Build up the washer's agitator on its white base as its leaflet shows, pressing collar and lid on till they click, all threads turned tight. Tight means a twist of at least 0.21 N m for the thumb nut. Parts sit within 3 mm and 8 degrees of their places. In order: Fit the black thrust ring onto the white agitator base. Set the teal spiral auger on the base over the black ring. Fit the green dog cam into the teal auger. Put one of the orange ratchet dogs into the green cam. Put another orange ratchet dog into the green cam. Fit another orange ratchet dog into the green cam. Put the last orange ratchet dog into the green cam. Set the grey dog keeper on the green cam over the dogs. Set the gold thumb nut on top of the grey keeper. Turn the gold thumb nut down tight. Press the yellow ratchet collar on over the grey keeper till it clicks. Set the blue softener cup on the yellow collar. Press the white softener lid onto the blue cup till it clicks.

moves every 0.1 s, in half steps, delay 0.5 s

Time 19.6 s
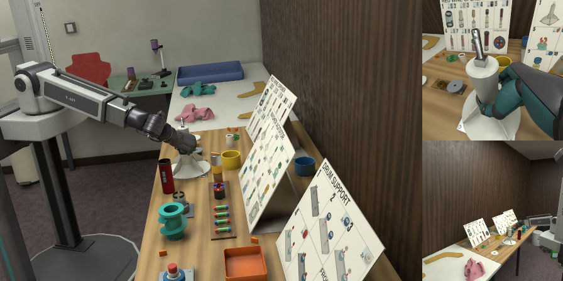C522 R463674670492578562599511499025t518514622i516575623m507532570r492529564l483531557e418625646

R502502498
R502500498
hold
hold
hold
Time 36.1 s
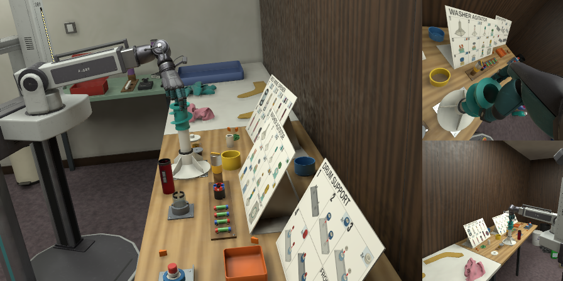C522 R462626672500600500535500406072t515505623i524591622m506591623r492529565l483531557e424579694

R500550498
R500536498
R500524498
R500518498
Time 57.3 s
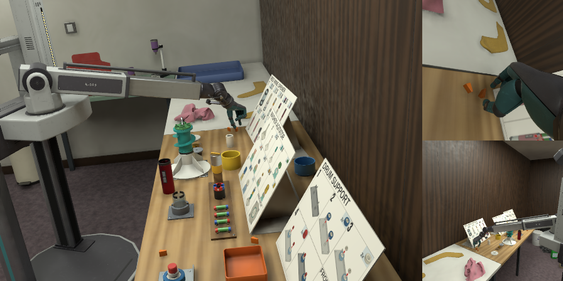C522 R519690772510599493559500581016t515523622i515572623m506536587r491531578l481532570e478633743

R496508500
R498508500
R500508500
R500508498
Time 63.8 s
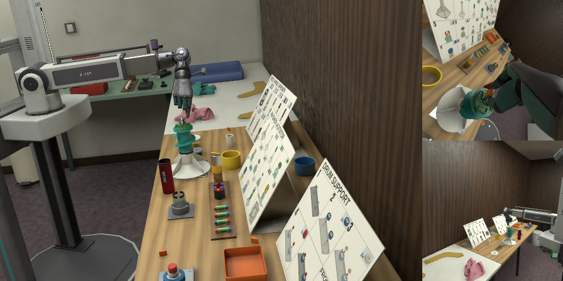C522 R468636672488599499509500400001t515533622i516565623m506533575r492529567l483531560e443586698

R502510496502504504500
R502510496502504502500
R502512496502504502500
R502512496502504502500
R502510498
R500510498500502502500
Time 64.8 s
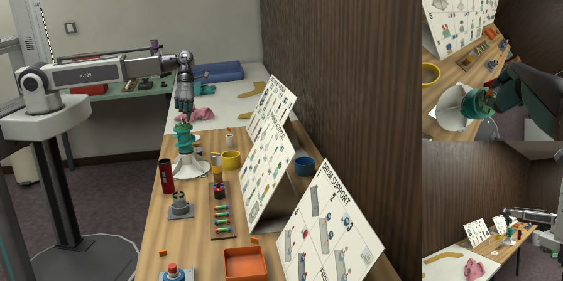C522 R468640672484599501504502400001t515533622i516565623m506533575r492529567l483531560e447589697

R500506498
R502508498
R502508496
R500508496
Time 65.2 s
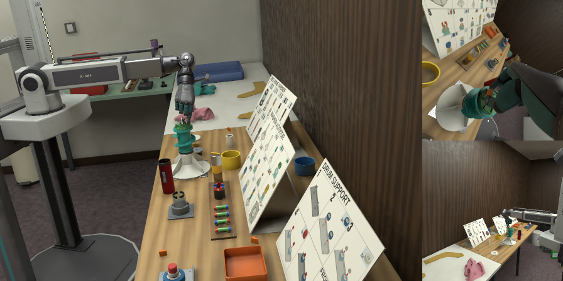C522 R468642672483599501503502400001t515533622i516565623m506533575r492529567l483531560e447591697

R500506498
R500504498
hold
hold
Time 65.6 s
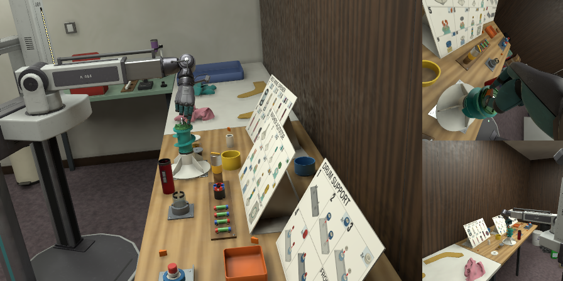C522 R468643672483599501503502400001t515533622i516565623m506533575r492529567l483531560e447592697

Rt501504499i500497499r500500499
Rt500501500i500501500r500500501l501500500
Rt500499500r499500500l500500499
Rt500499500i500501500r500500499l499500500
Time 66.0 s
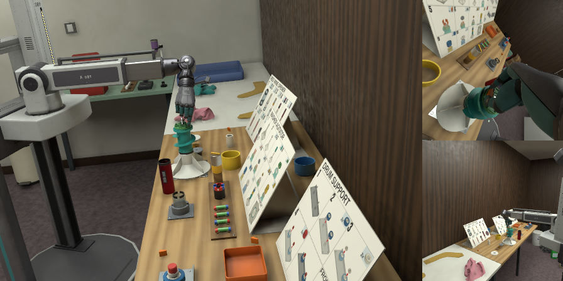C522 R468644672483599501503502400001t515533622i516565623m506533575r492529567l483531560e447593697

Rt500499500i500501500r500500499l500500501
Rt500498500l500500501
Rt500494500i500505500m500500501r500500501
Rt500493500i499506500m500501503r500500503l500501506
Rr500501506l500501505
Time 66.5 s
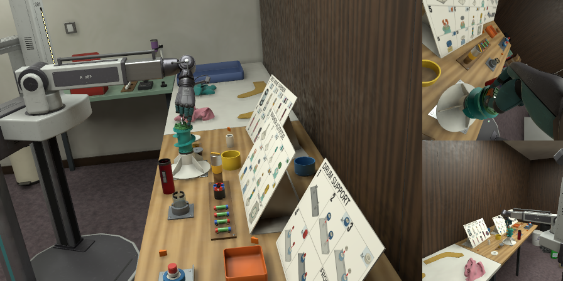C522 R468644672483599501503502400002t515532622i516566623m506533575r492529568l483531559e447593697

Rt500498500i499500500m500501503r500502506l500501505
Ri500498500m500501503r499502505
Rt500501500m500501503r499501504l500501505
R502490498m500501503r500501503l500501505
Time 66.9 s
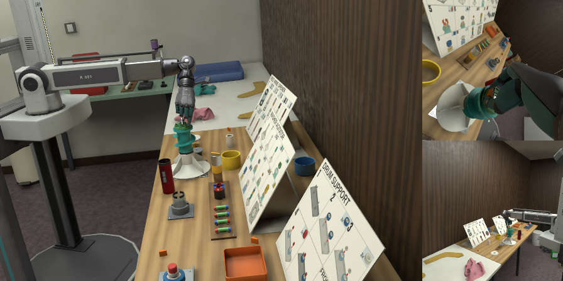C522 R468645672483599501503502400006t515530622i516568623m506533575r492529568l482531559e447593697

R502472498m500501503
R500448498t500498500i500502500m500501503
R500426498m500501503
R506438514500484502500m500501503l500500501
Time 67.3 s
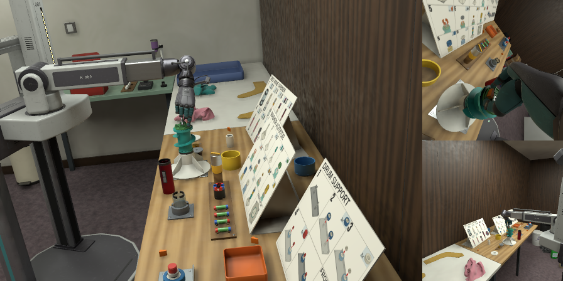C522 R468645672483599501503502400013t515525622i515571623m506534579r492530575l482532565e447593697

R519476542500458504500m500501503
R529512568498436506500
R533534582496424506500
R535544586496418506500
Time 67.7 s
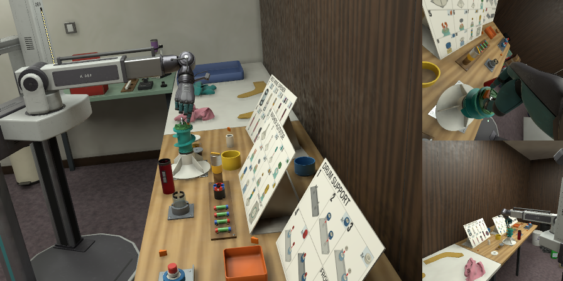C522 R468639672483599501503502400013t515525622i515570623m507535583r492531578l482532570e447588697

R535548588496416506500
R535548590496416504500
R533548590496416502500
R531546588496416502500
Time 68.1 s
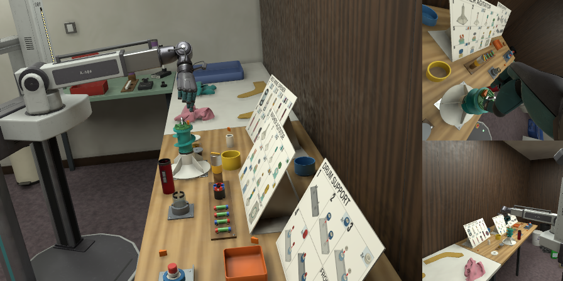C522 R471632680481598496530502405016t515524622i515572623m507536586r492532578l482532570e445583704

R531546588496416502500
R533546588494416500500
R533548586494416498500
R531548588496416496500
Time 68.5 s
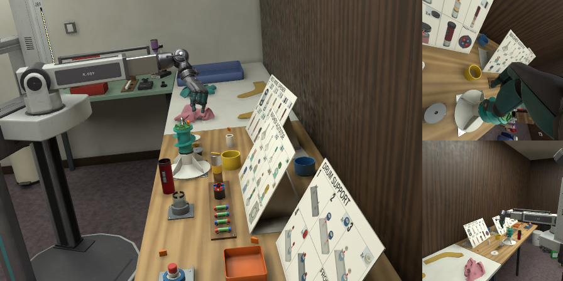C522 R479642698483597481578501438016t515524622i515572623m507536586r492532578l482532570e439591716

R531548586498416496500
R531546584496416496500
R533548584496416494500
R533548582498416494500
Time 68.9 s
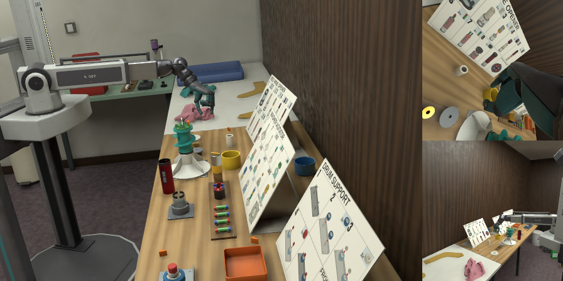C522 R486651717496595469600502494016t515524622i515572623m507536586r492532578l482532570e436600723

R533546580500416494500
R535546580500414492500
R535548580502416492500
R535546578502418494500
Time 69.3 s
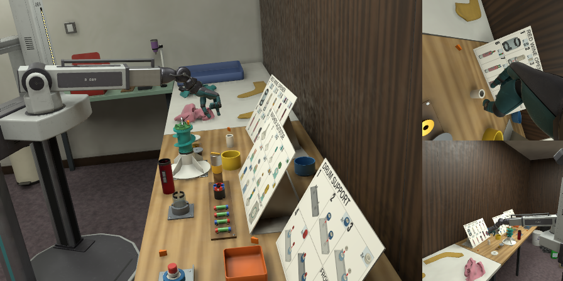C522 R493661735517593468585502552016t515524622i515572623m507536586r492532578l482532570e439608726

R535544576504420494500
R531544568504428494500
R527544554504440496500
R518544536504460498500
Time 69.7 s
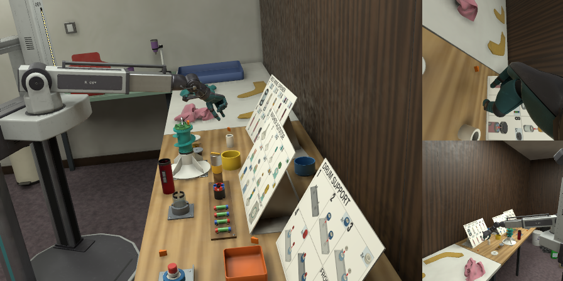C522 R500671754537591482540502592016t515524622i515572623m507536586r492532578l482532570e451618728

R510544516504480500500
R502534504502492500500
hold
R500504498
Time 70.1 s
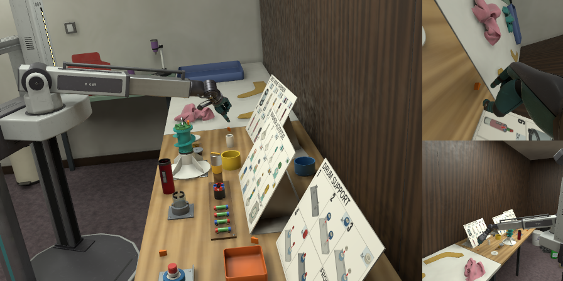C522 R507680771545589506484501599016t515524622i515572623m507536586r492532578l482532570e469627734

hold
hold
R500500498
R496504498500502500500
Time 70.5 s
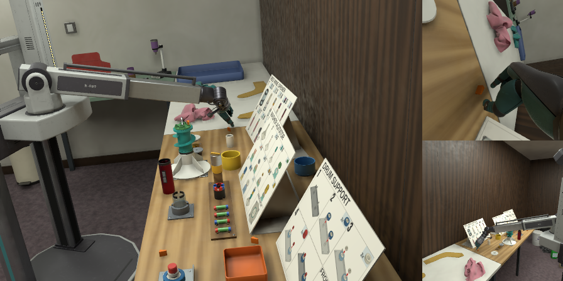C522 R510689776544588516465500594016t515524622i515572623m507536586r492532578l482532570e478636736

R494508500
R494510500500502500500
R496510498500504500500
R496510496
R496510496
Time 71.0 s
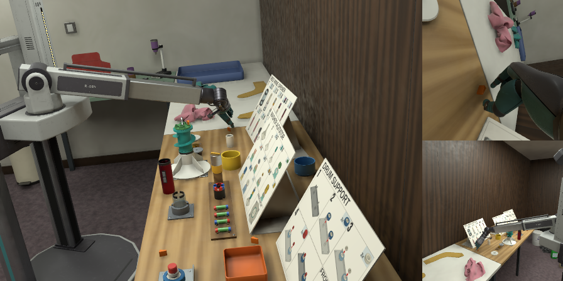C522 R509690776544588516465500594016t515524622i515572623m507536586r492532578l482532570e478636736

R496508496
R496508496
R498508498
R500508498
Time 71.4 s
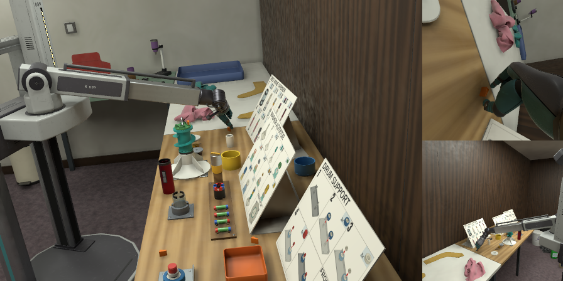C522 R508692776544588515467500594016t515524622i515572623m507536586r492532578l482532570e476638736

R500508498
R500506498
R500498498
hold
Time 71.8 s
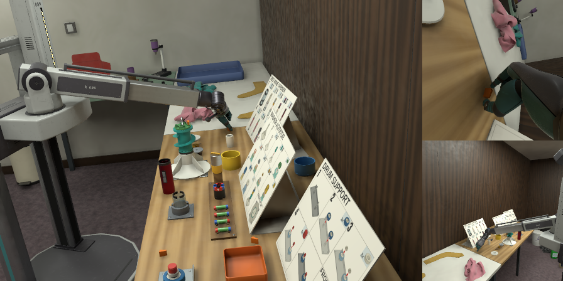C522 R507694776544588515468500595016t515524622i515572623m507536586r492532578l482532570e475640736

Rt501500500
hold
hold
hold
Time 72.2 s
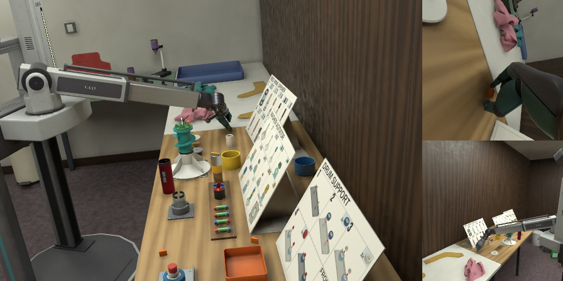C522 R507695776544588515468500595016t514524622i515572623m507536586r492532578l482532570e475641736

R500498498
R500496498
hold
hold
R502498498
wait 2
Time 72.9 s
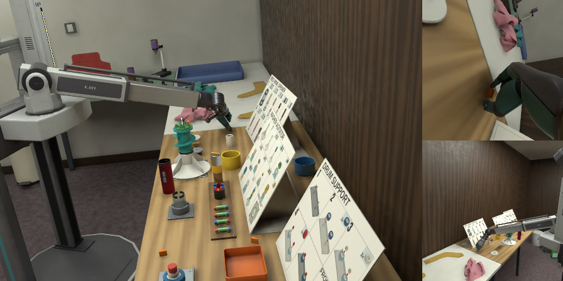C522 R507695776544588515468500595016t515524622i515572623m507536586r492532578l482532570e475641736

hold
R500498498502500500500
Rt500502500i500494499
Rt500505500i501491499
Ri500493499
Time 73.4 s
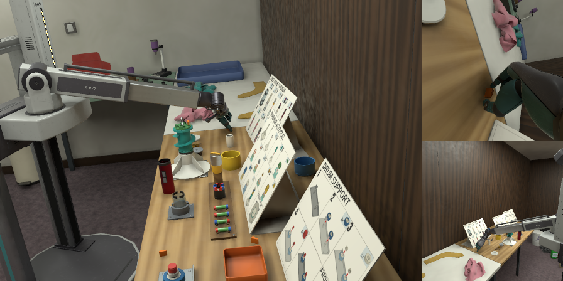C522 R507694776544588515468500595016t515523622i515572623m507536586r492532578l482532570e475640736

Rt500504500i500499500
Rt500504500i500501500
Rt500504500
Rt500504500i500499500
Rt500505500i500500501
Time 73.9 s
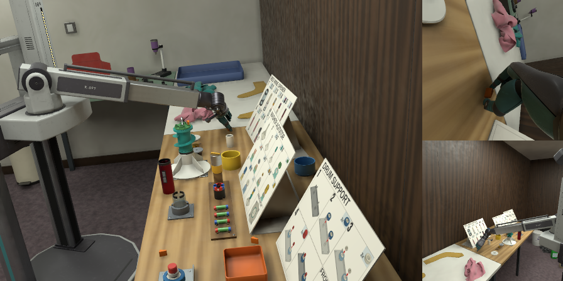C522 R507694776544588516468500595009t515526622i515565622m507536586r492532578l482532570e475640736

Rt500502499i500502500
Rt501506498i501497499m500499497r500499497l501500498
Rt501504498i501495499m500498496r500499496l502499496
Rt501506499i501492499m500498496r500499496
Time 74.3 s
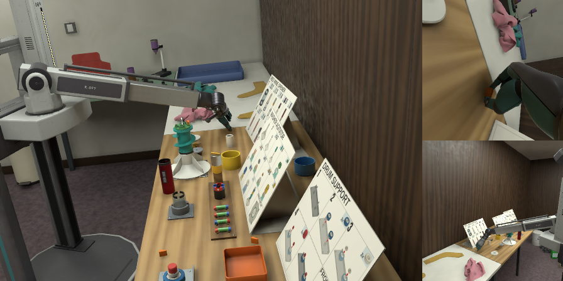C522 R507694776544588516468500595005t515531622i515565622m507536586r492532578l482532570e475640736

Rt500506499m500498496r500499496l501499496
Rm500498496r500499496l501499496
Rm500499496r500499496
R500496498i500495499m500499496r500499496l501500497
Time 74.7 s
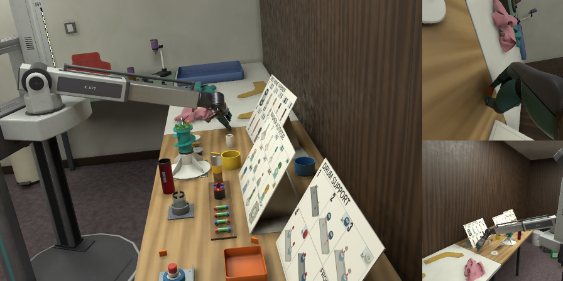C522 R507694776544588516468500595003t515533621i516566623m507536585r492531577l482532569e475640736

R500476498m500499496r500499496
R496450496500504500500
R490420492500514500500m500500497r500500497l500500499
R484398488500522500500
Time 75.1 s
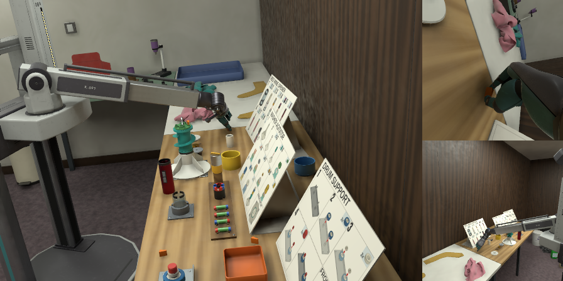C522 R507694776544588516468500595001t515533622i516565623m507533580r492530572l483531564e475640736

R480384488500526500500
R480378488500530500500r499500497
R480378488500530500500
R480380486500528500500
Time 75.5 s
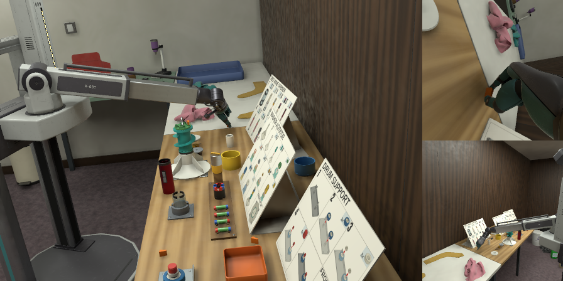C522 R507687775545588514470500595001t515533622i515565623m507532576r492529569l483531561e474636735

R480386486500526500500
R484398488502524500500
R490426492500518500500
R494452494500512500500
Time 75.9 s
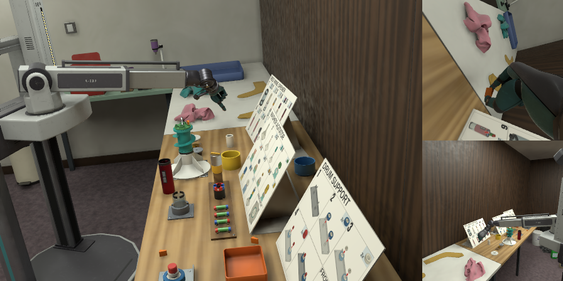C522 R503663773547588505490500599001t515533622i515565623m507533574r492529567l483530560e464615735

R498476496
hold
hold
R500500498
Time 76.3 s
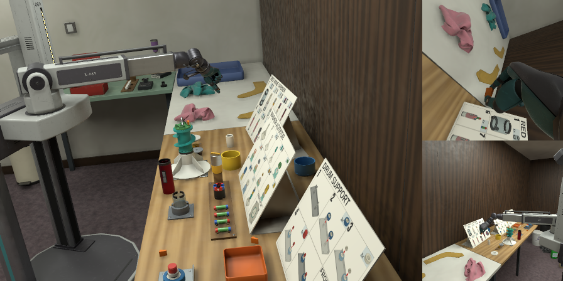C522 R499640770547588497508499600001t515533622i515565623m507533574r492529567l482530560e454595735

hold
B501495500
B504485500
B506474500
Rt502508497 B509464500
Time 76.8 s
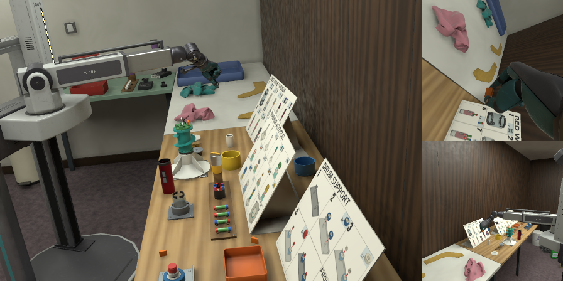C522 R498636770546588495512500599001t515533622i515565623m507533574r492529567l482530560e452589736

B511456500
B513448500
B514441500
Rt500507498 B515436500
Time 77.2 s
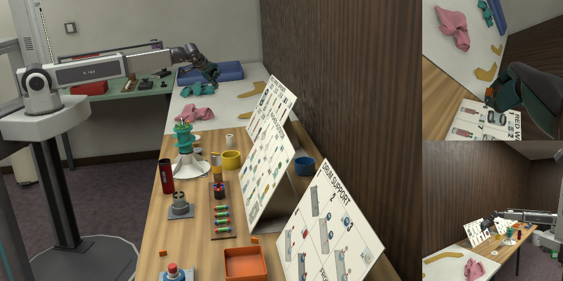C522 R497636766546588495511500599001t515533622i515565623m507533574r492529567l482530560e451589733

B516434499
B516434499
B516435500
B515436500
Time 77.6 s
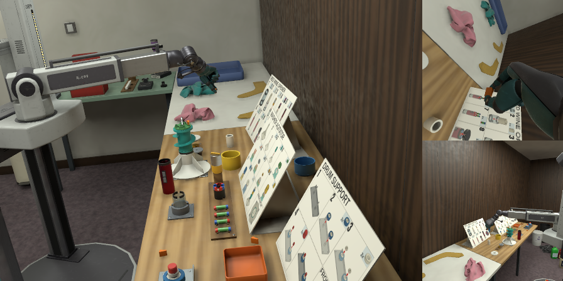C522 R495636746546588495511500599001t516533622i515565623m507533574r492529567l482530560e449589714

B514441500
B512448500
B511456500
B509464500
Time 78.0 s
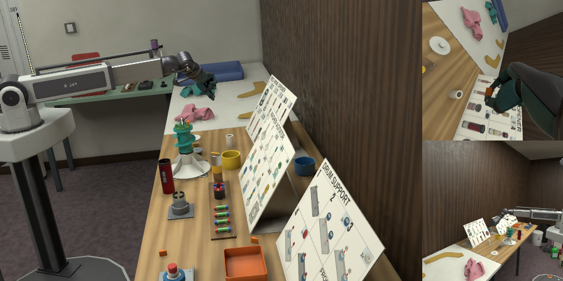C522 R493636717546588495512500599001t515533622i515565623m507533574r492529567l482530560e446589686

B506475500
B503486500
hold
hold
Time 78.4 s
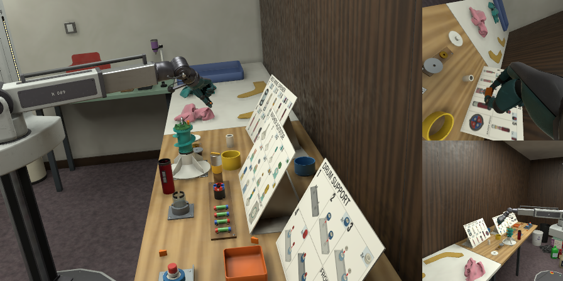C522 R490636692546588495512500599001t515533622i515565623m507533574r492529567l482530560e444589661

hold
R500500496500502500500
R500498494
hold
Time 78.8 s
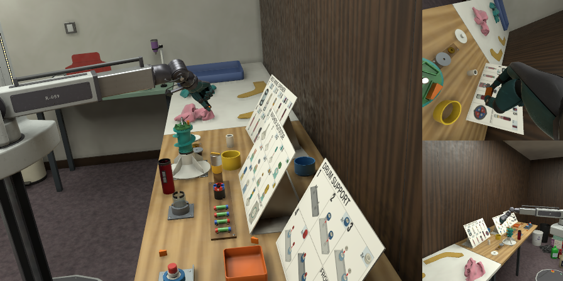C522 R489635683546588495512499599001t515533622i515565623m507533574r492529567l482530560e443589649

hold
hold
R500480496500504500500
R498462496500510500500
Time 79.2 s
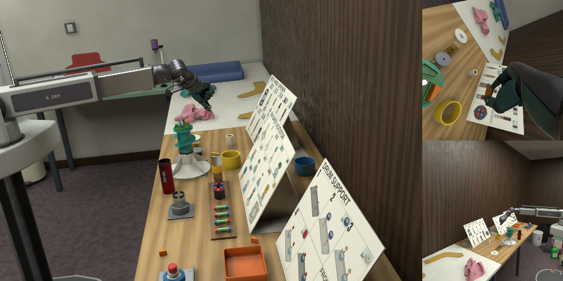C522 R489636683546588494512500599001t515533622i515565623m507533574r492529567l482530560e442589649

R494460494500526500500
R490470490500544500500
R484480486500562500500
R480484484500572500500
R470484480500574500500
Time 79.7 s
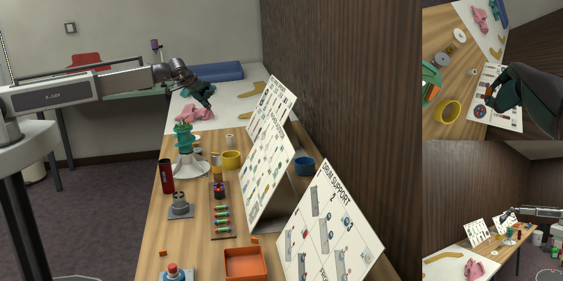C522 R489633683546588493515500599001t515533622i515565623m507533574r492529567l482530560e442588649

R458484473500576498500
R444484465498576498500
R431486459498576498500
R427492459498570500500
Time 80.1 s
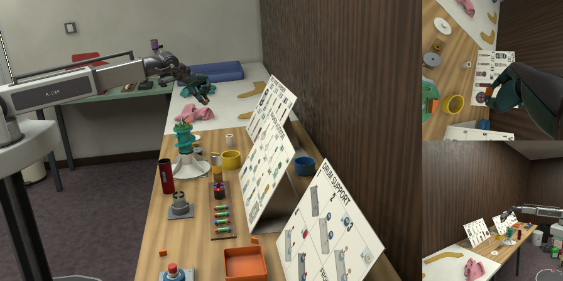C522 R486628681540589478548500588001t515533622i515565623m507533574r492529567l482530560e434583654

R431504461498564500500
R452532469498548500500
R470556478498530502500
R488558488498514502500
